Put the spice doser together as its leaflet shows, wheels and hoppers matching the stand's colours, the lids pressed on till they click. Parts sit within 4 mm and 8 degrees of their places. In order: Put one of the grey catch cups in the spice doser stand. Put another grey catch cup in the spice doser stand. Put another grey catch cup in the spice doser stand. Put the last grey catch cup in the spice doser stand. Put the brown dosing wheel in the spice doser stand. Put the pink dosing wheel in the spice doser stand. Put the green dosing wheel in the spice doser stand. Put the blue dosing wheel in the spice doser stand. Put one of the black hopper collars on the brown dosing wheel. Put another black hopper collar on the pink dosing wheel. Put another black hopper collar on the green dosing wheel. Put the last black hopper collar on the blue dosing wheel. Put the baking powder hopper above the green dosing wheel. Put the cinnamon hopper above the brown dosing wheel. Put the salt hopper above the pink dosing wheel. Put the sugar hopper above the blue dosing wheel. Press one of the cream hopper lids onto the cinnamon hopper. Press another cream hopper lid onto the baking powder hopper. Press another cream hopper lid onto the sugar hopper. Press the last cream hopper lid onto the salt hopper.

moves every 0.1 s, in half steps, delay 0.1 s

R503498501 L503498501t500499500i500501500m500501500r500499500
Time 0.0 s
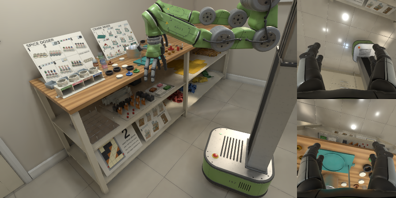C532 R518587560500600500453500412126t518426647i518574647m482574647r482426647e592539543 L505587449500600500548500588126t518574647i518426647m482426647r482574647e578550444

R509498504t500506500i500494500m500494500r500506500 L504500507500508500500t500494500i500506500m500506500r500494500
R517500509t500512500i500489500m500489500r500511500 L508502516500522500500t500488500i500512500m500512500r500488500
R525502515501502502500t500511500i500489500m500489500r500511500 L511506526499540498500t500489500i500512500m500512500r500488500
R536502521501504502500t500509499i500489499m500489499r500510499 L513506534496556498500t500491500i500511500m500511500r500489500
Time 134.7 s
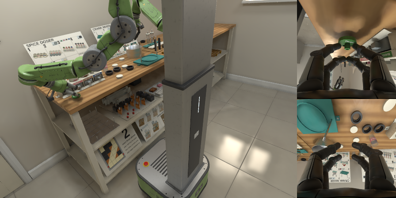C532 R466565564468590530431500427027t518479646i518521647m482522647r482479647e539548505 L390610462538570560415500553027t519522646i518479646m482492642r482507642e442554429

hold
hold
L503500501t500490497
Lt500493498i500510497m500496502r500504502
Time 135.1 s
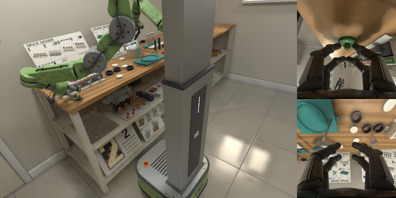C532 R467566564468590530431500427027t518479646i518521647m482522647r482479647e539548505 L390613461537571560415499553027t519521646i518479646m482492642r482507642e442556429

Lt500499499i500502499m500489503r500512503
Lt500503500i500496500m500484504r500517504
Lt500504500m500486503r500515503
Lt500505501i500495501
hold
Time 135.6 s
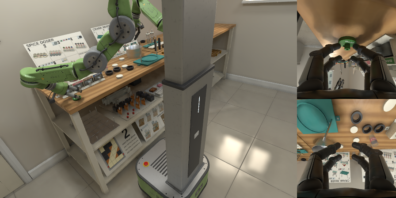C532 R466566564468590530431500427027t518479646i518521647m482522647r482479647e539548505 L390613461537571560415499553030t519523646i518477646m482478646r482521646e442556429

Li500499500
L503498501498500501500t500502500
L504498502490500506500
L504496507479500512500
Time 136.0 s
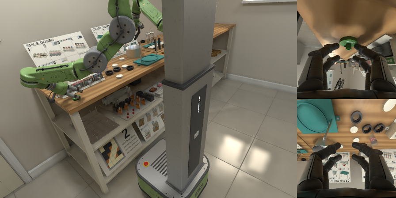C532 R467565564468590530431500427027t518479646i518521647m482522647r482479647e539548505 L390613461537571560415499553036t519526647i518474646m482475647r482525646e443556429

L507496508474500515500
L507496508474500515500t500499500
L507498508474500515500
L505498509474500515500
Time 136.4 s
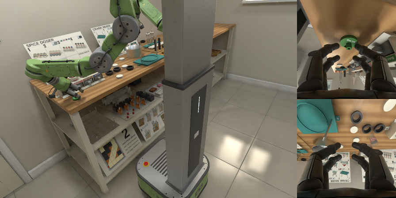C532 R467566564468590530431500427027t518479646i518521647m482522647r482479647e539548505 L390613462529583547415500553036t519527646i518475646m482475647r482525646e449558432

L507500508474500515500t500499500
L507500508477500516500
L505500504486500511500
L503498501493500504500
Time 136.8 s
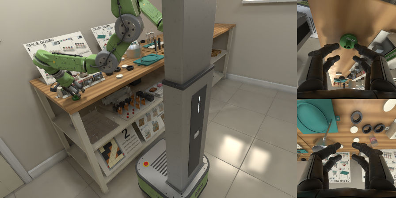C532 R467566564468590530431500427027t518479646i518521647m482522647r482479647e539548505 L391613464520593532415500553035t519526646i518475646m482475647r482525646e455559434

hold
hold
L498500504t500498500i500502500m500503500r500498500
L496502505502502499500r500497500
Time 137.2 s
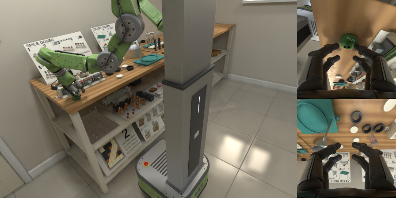C532 R467566564468590530431500427027t518479646i518521647m482522647r482479647e539548505 L391613464518594529415500553035t519525646i518475646m482475647r482525646e455560434

L497500502t500495499i500508498m500508498r500492498
Lt500498500i500503500m500502500r500497500
Lt500497499i500504499m500505499r500496499
Lt500500501i500499501m500498501r500502501
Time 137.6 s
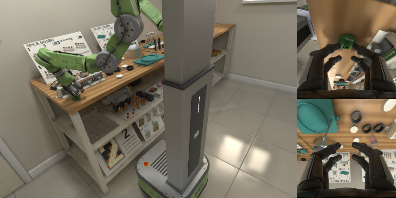C532 R466566564468590530431500427027t518479646i518521647m482522647r482479647e539548505 L390613464519594529415500553026t519521646i518480645m482480646r482520646e454559435

Lt500498500i500503500m500504500r500497500
Lt500501501i500499501m500498501r500502501
Lt500496500i500503500m500504500r500496500
Lt500496500i500503500m500504500r500496500
Lt500495500i500504500
Lt500495500i500504500m500504500r500496500
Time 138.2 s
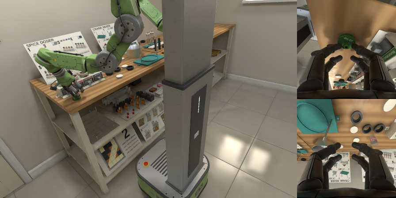C532 R467566564468590530431500427027t518479646i518521647m482522647r482479647e539548505 L390613464519594529415500553020t519518646i518482646m482483646r482518646e454559435

Lt500501500m500504500r500496500
Lt500502500i500498500r500496500
Lt500497499i500503499m500503499r500498499
Lt500492498i500508497m500507497r500493497
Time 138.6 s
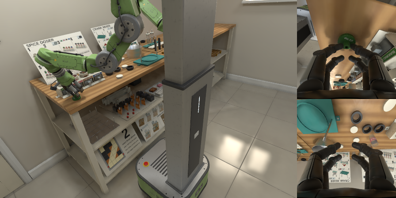C532 R467565564468590530431500427027t518479646i518521647m482522647r482479647e539548505 L390613464519594529415500553016t519517646i518485646m482487646r482513646e454559435

Lt500488496i500514495m500512495r500488495
Li500513495m500511495
L503496501t500491497i500513495r500492497
L503490501m500507497
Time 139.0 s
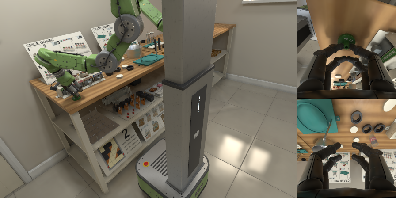C532 R467566564468590530431500427027t518479646i518521647m482522647r482479647e539548505 L390613464519594529415500553009t519512646i518487645m482494644r482506643e454559435

L502482499
L502476499t500491496
L502478499
L502486499
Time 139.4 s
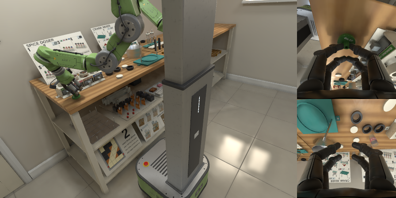C532 R467566564468590530431500427027t518479646i518521647m482522647r482479647e539548505 L390610464519594529415500553009t519512646i518487645m482494644r482506644e454559435

hold
hold
hold
L499476503500498500500
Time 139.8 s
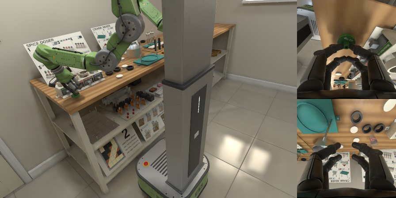C532 R467566564468590530431500427027t518479646i518521647m482522647r482479647e539548505 L390609464519594529415500553009t519512646i518487645m482494644r482506644e454558435

L494452506502492499500
L478430513506474499500
L464424522510452497500
L455432527514432496500
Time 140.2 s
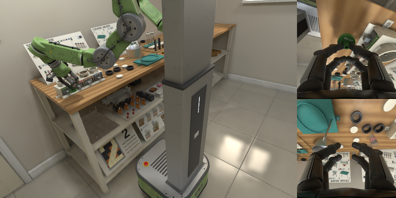C532 R467566564468590530431500427027t518479646i518521647m482522647r482479647e539548505 L386599466515593534410500543009t519512646i518487645m482494644r482506644e453555435

L455448527517420497500
L457462526518416499500
L458466527517414501500
L459472529517414506500
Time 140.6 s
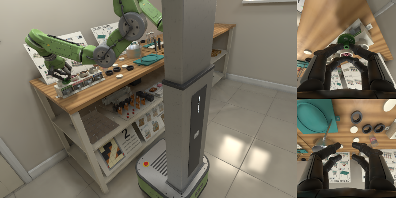C532 R466566564468590530431500427027t518479646i518521647m482522647r482479647e539548505 L376589472494588547401500488009t519512646i518487645m482494644r482506644e453553434

L459476529517416509500
L459482529515424510500
L459488529511436510500
L469510523507456508500
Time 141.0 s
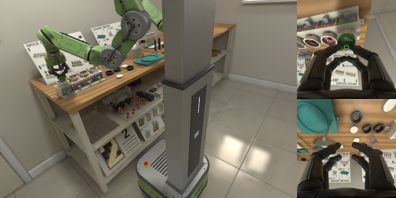C532 R467565564468590530431500427027t518479646i518521647m482522647r482479647e539548505 L367584478464582544422500437009t519512646i518487645m482494644r482506644e460556434

L480524514503476505500
L493522504500490504500
hold
hold
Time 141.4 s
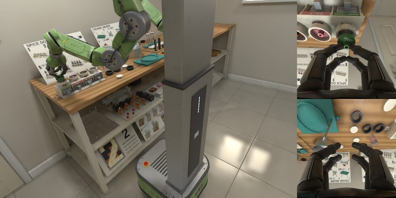C532 R466566564468590530431500427027t518479646i518521647m482522647r482479647e539548505 L362588481455580539434499425009t519512646i518487645m482494644r482506644e462557435

hold
L503500501
hold
L501504502
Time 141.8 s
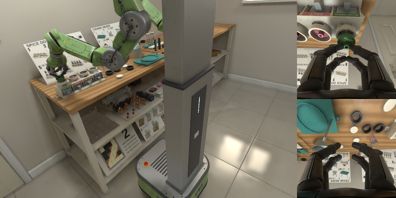C532 R467565564468590530431500427027t518479646i518521647m482522647r482479647e539548505 L363588481455580539434499425009t519512646i518487645m482494644r482506644e462558435

L503512501502500499500
L504516500
L505514497499500498500
L503510498493500492500
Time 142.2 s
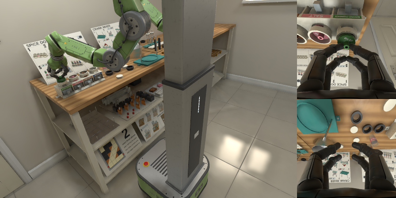C532 R467566564468590530431500427027t518479646i518521647m482522647r482479647e539548505 L363590481455580540433500425009t519512646i518487645m482494644r482506644e463558435

L500506500486500485500
L496506505480500479500
L492508507478500476500
L492508507480500479500
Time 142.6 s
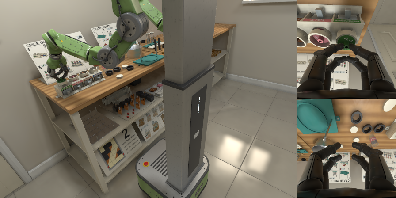C532 R467566564468590530431500427027t518479646i518521647m482522647r482479647e539548505 L362592481465588531434499425009t518512646i518487645m482494644r482506644e457556437

L494506506486500485500
L498510504493500492500
L501516502
L504516500
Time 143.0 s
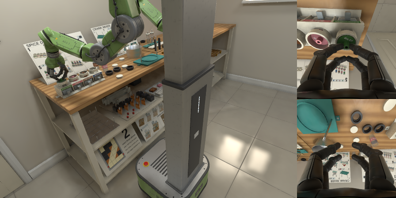C532 R466566564468590530431500427027t518479646i518521647m482522647r482479647e539548505 L361595482473593523434500425009t518512646i518487645m482494644r482506644e449553441

L502508499500500500500
hold
hold
hold
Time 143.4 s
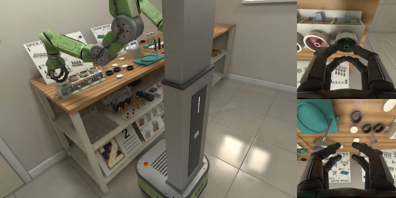C532 R467565564468590530431500427027t518479646i518521647m482522647r482479647e539548505 L361597482473594523433500425009t518512646i518487645m482494644r482506644e449553441

Lt500495498i500506498m500504498r500497498
Lt500499500i500501500m500501500r500499500
Lt500501500i500499500m500499500r500501500
Lt500501500i500498500m500498500r500501500
Lt500502499i500497500m500498500r500502500
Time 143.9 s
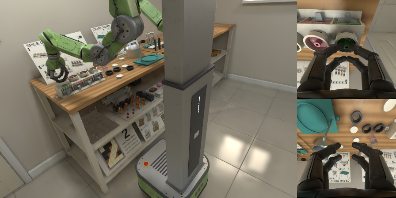C532 R467565564468590530431500427027t518479646i518521647m482522647r482479647e539548505 L361597482473594523433500425011t518513647i518487646m482493644r482507644e449553441

Lt500502499i500496500m500497500r500503500
Lt500502499i500495500
Lt500502500i500495501
L503488501i500494501
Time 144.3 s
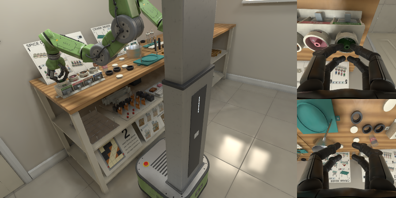C532 R467566564468590530431500427027t518479646i518521647m482522647r482479647e539548505 L361597482473594523433500425013t518515645i518486644m482491644r482510644e449553441

L505468501t500502501i500494502
L517444506m500499500r500501500
L537424511497500499500i500500501m500495502r500504502
L563420520495500496500i500502500m500494502r500506502e517480506
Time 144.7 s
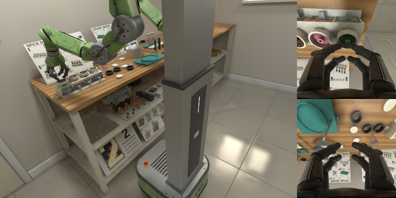C532 R466566564468590530431500427027t518479646i518521647m482522647r482479647e539548505 L362591483473593523434500425021t518517646i518480646m482490644r482511644e449552441

L587422529493502492500i500502500m500494502e523480507
L607434534491502489500m500496501r500504501
L615444536490502487500
L610454536491502485500
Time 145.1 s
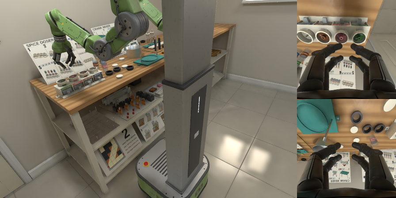C532 R467565564468590530431500427027t518479646i518521647m482522647r482479647e540547505 L378576488477595520433499426020t518517646i518482646m482484646r482516646e455548442

L598460532493502488500t500501500
L578470525494502490500
L560478518496502493500
L539486511
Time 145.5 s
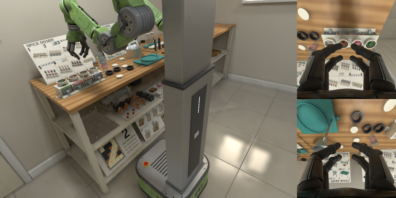C532 R467566564468590530431500427027t518479646i518521647m482522647r482479647e540547505 L398568495483598515432499426020t518518646i518482646m482483646r482517646e462541442

L519494505
hold
L502498499
hold
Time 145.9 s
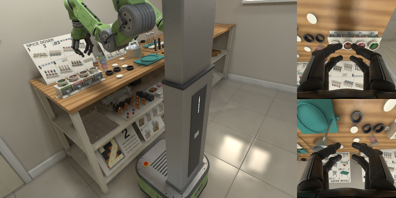C532 R467566564468590530431500427027t518479646i518521647m482522647r482479647e540547505 L403566496485598514432500427020t518518646i518482646m482483646r482517646e463540441

B499498500
B495493500
B489486500
B483478501
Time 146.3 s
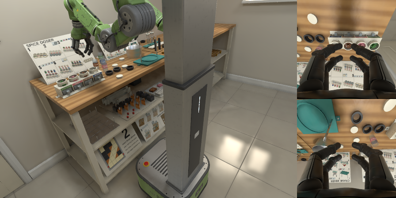C532 R467566565468590530431500427027t518479646i518521647m482522647r482479647e541547505 L404567496486598514432500427020t518518646i518482646m482483646r482517646e464539441

B478471501
B472463501
B468457501
B464452502
